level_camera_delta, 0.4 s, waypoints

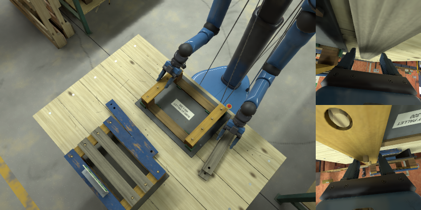R 28 1213 652, -54 65 -54, 71 0 -71, 53. L 368 1291 325, -44 65 -62, 82 0 -58, 72. Base. Camera 1328, 0 92 39, 100 0 0

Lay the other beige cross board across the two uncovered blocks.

R500522500502500499490 L500502501500500500500 B500500500
